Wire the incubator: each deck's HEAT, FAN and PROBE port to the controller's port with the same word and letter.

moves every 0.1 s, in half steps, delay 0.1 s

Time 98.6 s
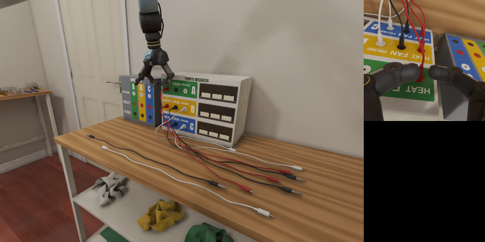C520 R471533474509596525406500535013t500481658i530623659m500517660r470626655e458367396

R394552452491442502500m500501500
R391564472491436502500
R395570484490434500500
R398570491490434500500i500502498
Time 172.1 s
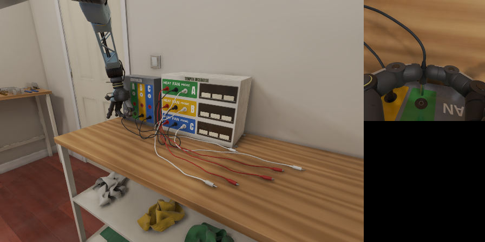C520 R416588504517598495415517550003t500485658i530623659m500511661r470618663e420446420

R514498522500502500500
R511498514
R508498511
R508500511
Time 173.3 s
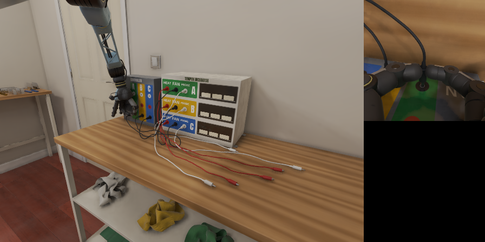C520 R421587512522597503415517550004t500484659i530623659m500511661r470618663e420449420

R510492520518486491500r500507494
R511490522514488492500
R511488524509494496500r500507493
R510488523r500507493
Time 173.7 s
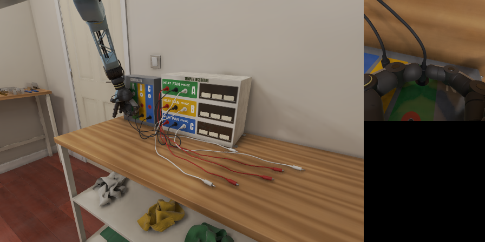C520 R422587515527595514412518545004t500484659i530623659m500511661r470624658e415444420

Rr500507493
Rr500507493
R504492512
R502496506r500499501
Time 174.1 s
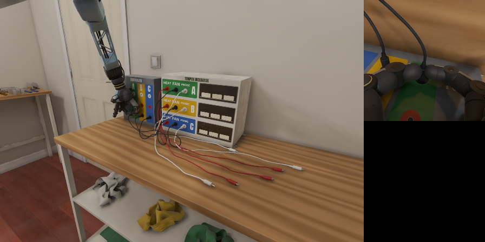C520 R423587516527595515412518545004t500484660i530623659m500511661r470630652e415444420

Rr500496504
R502496506r500495505
Rr500495505
Rr500495505
Rt500518488i500504497m500473481r500499501
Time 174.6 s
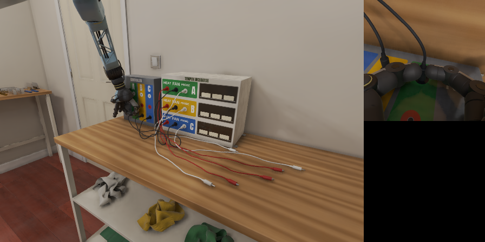C520 R423587516527595516412517545004t500484660i530623659m500511661r470627654e415444420

R502496503t500506496i500501499m500490494r500501499
R502498499t500499500i500499500m500500501
Ri500498502m500501500
R500496497t500499500m500501500r500502498
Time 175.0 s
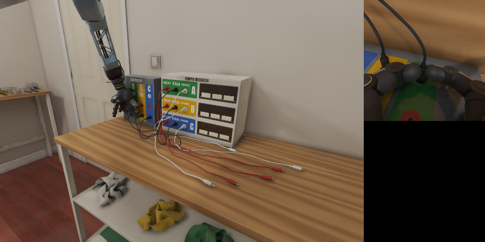C520 R423587516527595516412517545005t500483660i530623658m500511661r470627655e415443419

R490478487500500500500t500499500m500501500
R478456471t500497499m500503499r500501499
R465444444t500494499i500501499m500507499r500498502
R466448418t500496499r500497503
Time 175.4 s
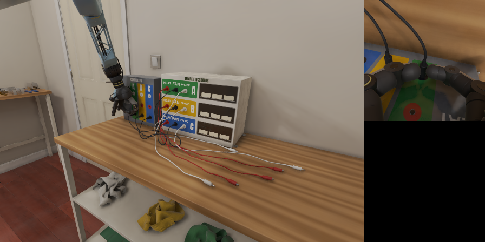C520 R421583513527595517412517545008t500482659i530623659m500513662r470629653e412436419

R493450400498508501500t500498499m500504499r500497503
R520450390497514502500t500501499i500502498
R540448383497518502500r500498501
R549446378497522502500i500503497r500499501
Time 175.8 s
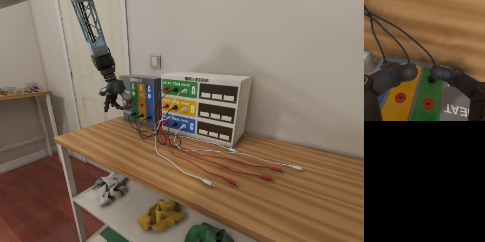C520 R418572494527595516414516548017t500478658i530622659m500519660r470626656e405412415

R550444377497526502500
R552444376496526505500
R553444378496528505500i500504496
R555446376496530505500
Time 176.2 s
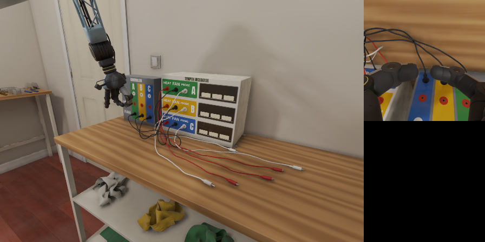C520 R428561469526596511422514562016t500479658i530622660m500519660r470625656e404391408

R556448378496530505500
R561450382496530505500
R576460388496532505500
R594472395498534504500
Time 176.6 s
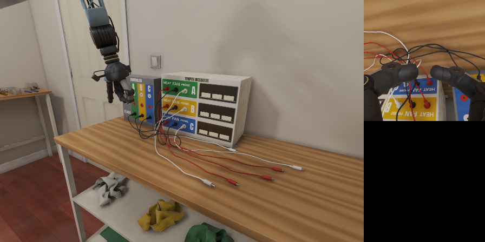C520 R439549444524597506436511576016t500479658i530622659m500519660r470625657e409374401

R609486408498534504500
R618494421499532506500i500503497
R620498427499532506500
R618500431499532506500i500504496
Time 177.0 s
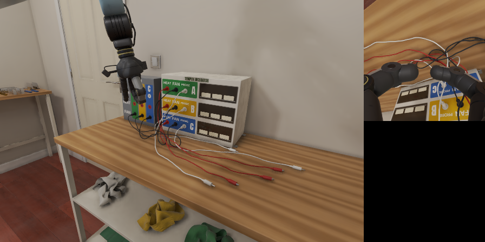C520 R461546424521598501455509589016t500479658i530622660m500519660r470625657e426367398

R612500433501530504500
R612500433502528506500e616494481
R614500435502528506500
R617500432502530506500
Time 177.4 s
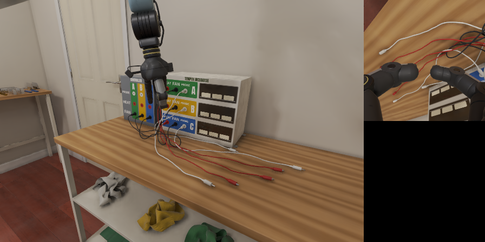C520 R484546410517599498475507597016t500479658i530621660m500519660r470625657e450365396

R619506438502530503500e619504465
R618514454502528503500e610516470
R619526468502526503500e613528470
R626538488504526505500e615544473
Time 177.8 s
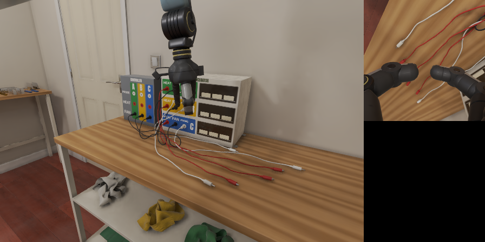C520 R509547398513599496496505600016t500479658i530621660m500519660r470625657e475366389

R631550502505528504500e609558478
R633556510504526502500e603568480
R630558513504524502500e594574479
R628556514504524502500e587578480
